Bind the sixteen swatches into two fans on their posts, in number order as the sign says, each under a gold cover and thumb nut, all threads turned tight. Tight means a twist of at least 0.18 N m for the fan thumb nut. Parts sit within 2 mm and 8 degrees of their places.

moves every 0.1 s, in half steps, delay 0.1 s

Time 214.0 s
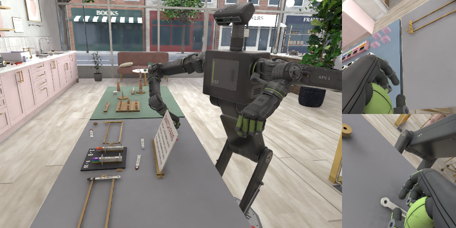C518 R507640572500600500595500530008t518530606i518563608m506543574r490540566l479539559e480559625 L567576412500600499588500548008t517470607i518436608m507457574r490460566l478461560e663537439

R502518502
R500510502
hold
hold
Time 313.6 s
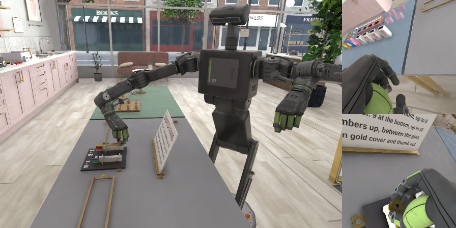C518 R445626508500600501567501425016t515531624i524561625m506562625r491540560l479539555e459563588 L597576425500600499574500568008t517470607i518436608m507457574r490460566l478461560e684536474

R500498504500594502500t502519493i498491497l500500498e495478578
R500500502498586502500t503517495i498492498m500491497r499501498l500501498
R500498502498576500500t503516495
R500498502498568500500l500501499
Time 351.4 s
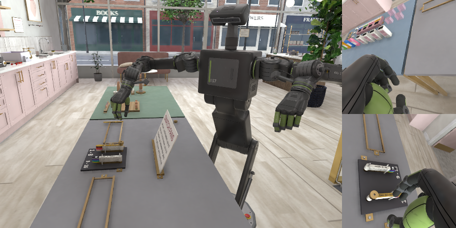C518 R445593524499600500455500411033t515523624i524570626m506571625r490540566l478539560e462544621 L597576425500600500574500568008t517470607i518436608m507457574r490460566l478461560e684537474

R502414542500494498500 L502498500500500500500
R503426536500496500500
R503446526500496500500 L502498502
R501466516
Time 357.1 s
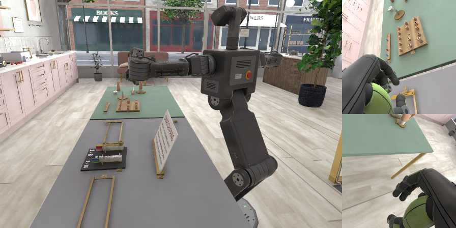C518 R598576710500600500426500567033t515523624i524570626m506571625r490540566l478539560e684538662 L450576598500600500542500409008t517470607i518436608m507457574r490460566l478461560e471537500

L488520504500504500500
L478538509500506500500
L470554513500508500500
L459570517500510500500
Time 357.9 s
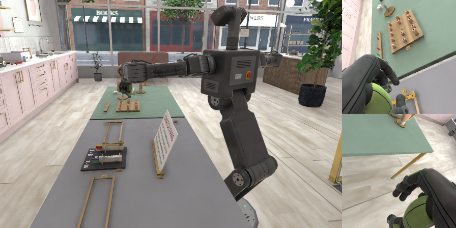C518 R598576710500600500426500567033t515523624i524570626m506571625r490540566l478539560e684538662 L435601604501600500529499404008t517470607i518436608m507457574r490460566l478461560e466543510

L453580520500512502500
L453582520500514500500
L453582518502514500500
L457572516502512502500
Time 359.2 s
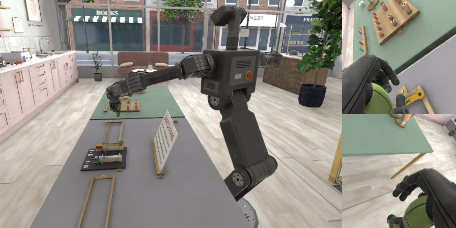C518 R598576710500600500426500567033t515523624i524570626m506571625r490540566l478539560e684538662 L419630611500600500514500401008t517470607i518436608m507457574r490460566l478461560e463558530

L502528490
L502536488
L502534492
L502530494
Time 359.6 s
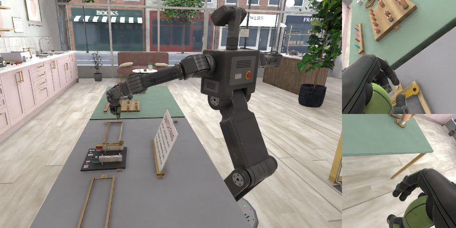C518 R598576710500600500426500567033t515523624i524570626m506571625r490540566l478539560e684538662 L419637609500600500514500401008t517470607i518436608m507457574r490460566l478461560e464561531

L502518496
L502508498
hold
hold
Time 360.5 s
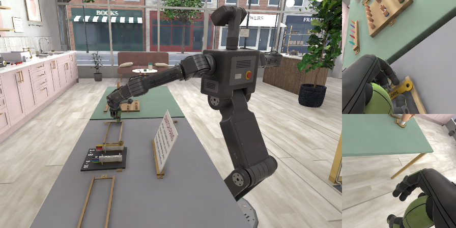C518 R598576710500600500426500567033t515523624i524570626m506571625r490540566l478539560e684538662 L419641609500600500514500401008t517470607i518436608m507457574r490460566l478461560e464563532

hold
hold
Lt500495500i500505500
hold
Li501505500
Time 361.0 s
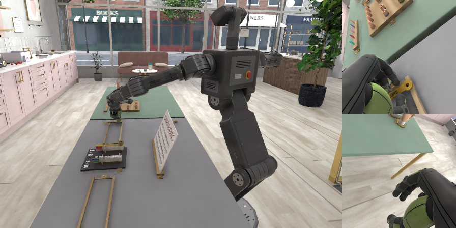C518 R598576710500600500426500567033t515523624i524570626m506571625r490540566l478539560e684538662 L419641609500600500514500401003t517466607i518440608m507457574r490460566l478461560e464563532

Li501505500
Lt500499500i501505500
Lt500502499i500501499
Lt500499498i500502498m500500498r500500497l501500498
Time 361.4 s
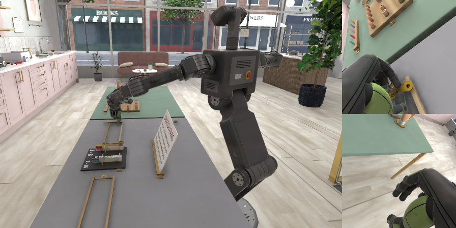C518 R598576710500600500426500567033t515523624i524570626m506571625r490540566l478539560e684538662 L419641609500600500514500401001t517466607i519443609m507457574r490460566l478461560e464563532

Lt501498498m500500497
Lt501497499i501503499m500500497r500500497l501500497
Lm500500497r500500497
Lm500500497r500500497l500500498
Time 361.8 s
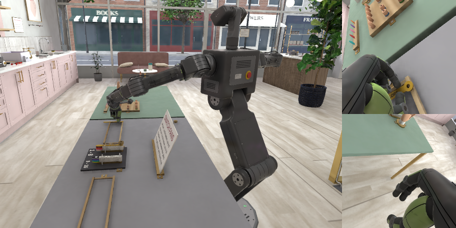C518 R598576710500600500426500567033t515523624i524570626m506571625r490540566l478539560e684538662 L419641609500600500514500401001t518466606i519443608m507457570r490460562l479461557e464563532

Lt500498499m500500497l500500498
Lm500499498r500499498l500499498
hold
L500496498
L500492498
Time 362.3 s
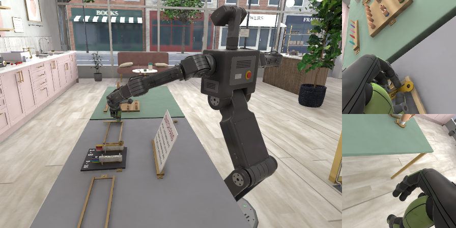C518 R598576710500600500426500567033t515523624i524570626m506571625r490540566l478539560e684538662 L419641609500600500514500401001t518466606i519443608m507456567r490459560l479460554e464563532

L500484500
L502474500500502500500i500503498
L506464498500504500500r500499500
L512456494502510498500
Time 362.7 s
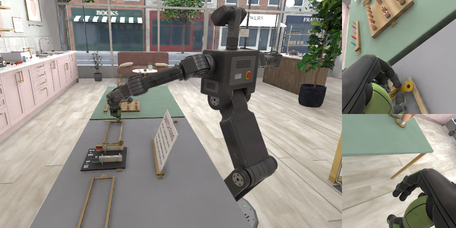C518 R598576710500600500426500567033t515523624i524570626m506571625r490540566l478539560e684538662 L419637609500600500513500401001t518466606i519443608m507456567r490459560l479460554e464560530

L522454493502520496500
L534454491500532494500
L546458488498542492500e496484496
L550464488498544490500e498486498
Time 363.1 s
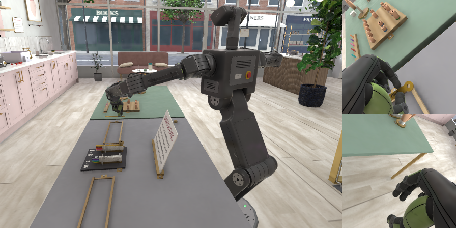C518 R598576710500600500426500567033t515523624i524570626m506571625r490540566l478539560e684538662 L425628608503600500495500400001t518466606i519443608m507456567r490458560l479460554e463557527

L546470488498542490500e498492504
L538478491498536492500
L526484493498524492500
L514490495498512492500
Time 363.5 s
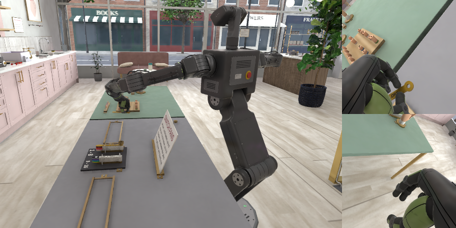C518 R598576710500600500426500567033t515523624i524570626m506571625r490540566l478539560e684538662 L434623606509600497467500406001t518466606i519443608m507456567r490458560l479460554e463556528

L506494496498506496500
hold
hold
hold
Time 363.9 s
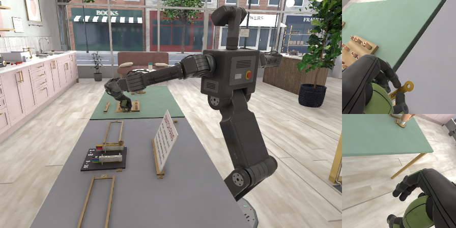C518 R598576710500600500426500567033t515523624i524570626m506571625r490540566l478539560e684538662 L435622605511599495463500407001t518466606i519443608m507456567r490458560l479460554e462556529

B497503507
B493507519
B488512534
B483516548
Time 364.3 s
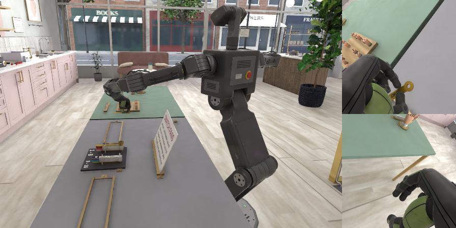C518 R590576707500600500422500563033t515523624i524570626m506571625r490540566l478539560e679538663 L433622594511599496468499405001t518466606i519443608m507456567r490458560l479460554e464556519

B478520559
B475522566
B473524570
B472525575
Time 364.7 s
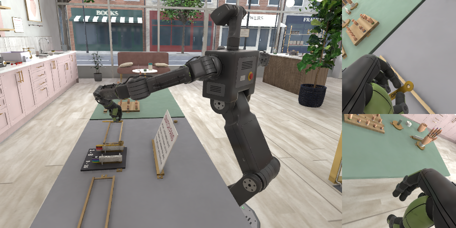C518 R562576690500600500412500547033t515523624i524570626m506571625r490540566l478539560e658538665 L430622549512599498487500401001t518466606i519443608m507456567r490458560l479460554e475556481

B473524574
B474523570
B476522565
B479519556
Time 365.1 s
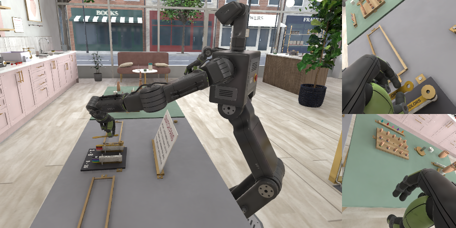C518 R536575666500600500404500527033t515523624i524570626m506571625r490540566l478539560e635538662 L436622501512599501508500400001t518466606i519443608m507456567r490458560l479460554e495556445

B483515546
B488510532
B494506518
hold
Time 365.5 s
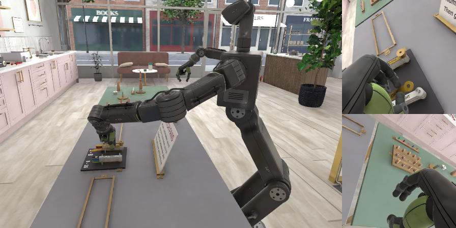C518 R526575653500600500401500517033t515523624i524570626m506571625r490540566l478539560e624538659 L444622478512599503519500402001t518466606i519443608m507456567r490458560l479460554e507556428

hold
hold
hold
hold
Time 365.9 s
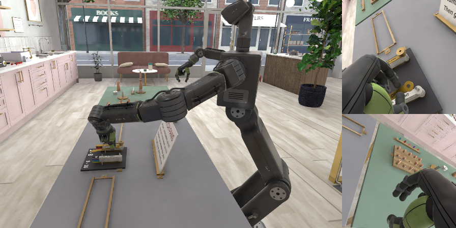C518 R525576654500600500401500517033t515523624i524570626m506571625r490540566l478539560e624538659 L443622479512599502519500402001t518466606i519443608m507456567r490458560l479460554e507556429

hold
hold
hold
hold
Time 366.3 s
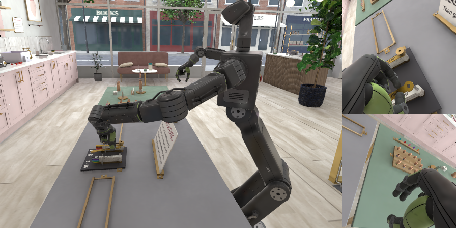C518 R525576653500600500401500517033t515523624i524570626m506571625r490540566l478539560e624538659 L443622478512599502519500402001t518466606i519443608m507456567r490458560l479460554e507556428

L500496506
L500496510
L502496508
hold
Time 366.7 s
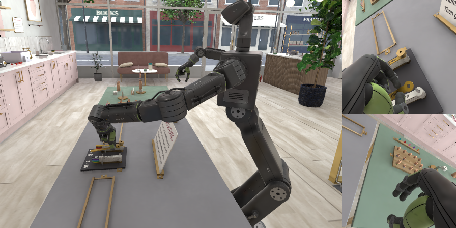C518 R525576654500600500401500517033t515523624i524570626m506571625r490540566l478539560e624538659 L443622480512599502519500402001t518466606i519443608m507456567r490458560l479460554e507556429

hold
hold
L502504500
L502510500500502500500
L502516502500504500500
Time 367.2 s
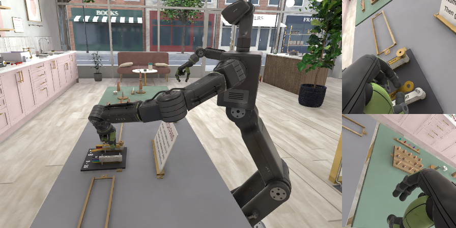C518 R525576654500600500401500517033t515523624i524570626m506571625r490540566l478539560e624538659 L443623480512599502518500402001t518466606i519443608m507456567r490458560l479460554e506557429

L504522502500504500500
L504524500500504500500
L504522500
L502518500500502504500
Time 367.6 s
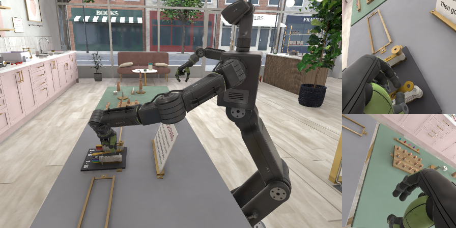C518 R525576654500600500401500517033t515523624i524570626m506571625r490540566l478539560e624538659 L444628480512599502515500401001t518466606i519443608m507456567r490458560l479460554e506559431

L502516498500500506500
L504514498498500512500
L504514498497500516500
L502510500497500514500
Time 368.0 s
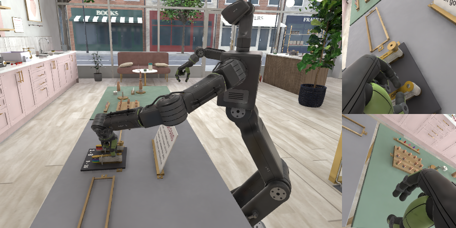C518 R525576654500600500401500517033t515523624i524570626m506571625r490540566l478539560e624538659 L444632480504600500515500401001t518466606i519443608m507456567r490458560l479460554e508560429

L502506500500500510500t499498499i500502499
Lt500499500i500501500
Lt500501500i500499500
Lt500504501i500497500
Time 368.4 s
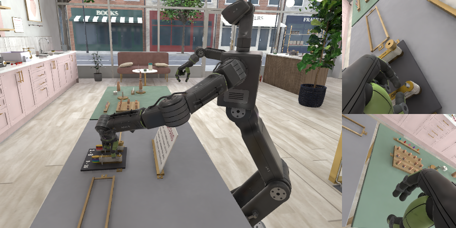C518 R525576654500600500401500517033t515523624i524570626m506571625r490540566l478539560e624538659 L443633480500600500515500401002t518466607i519443608m507456567r490458560l479460554e509560428

Lt500506501i499495500
L502498500t500502500i499494500m500500503r500500502l500500502
Lm500501505
Lm500501505r500500503l500500503
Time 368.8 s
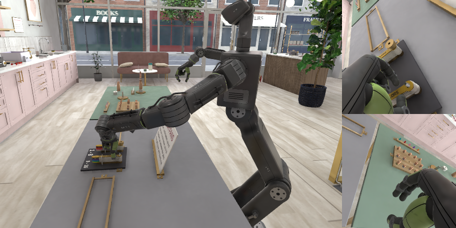C518 R525576654500600500401500517033t515523624i524570626m506571625r490540566l478539560e624538659 L443633480500600500515500401008t517470607i518437608m507456570r490458561l478460556e509560428

Lm499500504
Lr500500502l500500502
Lr500500502
Lm500500501
Lr500501501l500501501
Lr500501501
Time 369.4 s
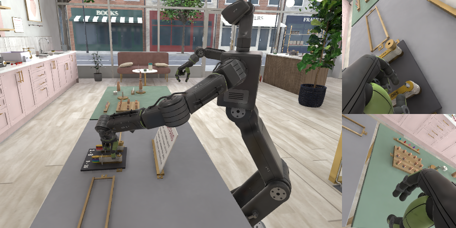C518 R525576654500600500401500517033t515523624i524570626m506571625r490540566l478539560e624538659 L443633480500600500515500401008t518470607i518436608m506457574r490459565l478460559e509560428

L502492500l501501501
L502488496
L501490480
L501494468
L501500474
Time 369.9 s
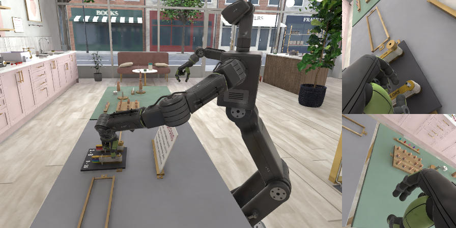C518 R525576654500600500401500517033t515523624i524570626m506571625r490540566l478539560e624538659 L443631478500600500515500401008t518470607i518436608m506457574r490459566l479461560e510559427

L502504488
L502504498
L502502500
hold
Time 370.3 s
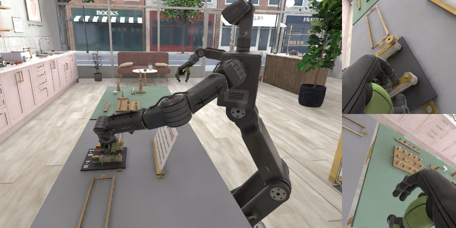C518 R525576654500600500401500517033t515523624i524570626m506571625r490540566l478539560e624538659 L443632475500600500515500401008t518470607i518436608m506457574r490459566l479461560e510559427

L504500500
hold
L504500498
L504500498
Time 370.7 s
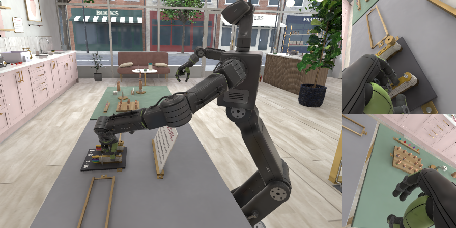C518 R525576654500600500401500517033t515523624i524570626m506571625r490540566l478539560e624538659 L444632475500600500515500401008t518470607i518436608m506457574r490459566l479461560e510559427

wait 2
Li500500501
L500496500
L500492500
hold
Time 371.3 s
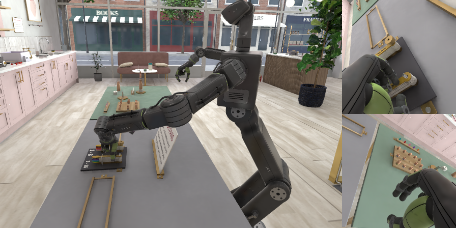C518 R525576654500600500401500517033t515523624i524570626m506571625r490540566l478539560e624538659 L444632475500600500515500401008t518470607i518436608m506457574r490459566l479461560e510559426

hold
hold
L502478500i500500499
L502458500
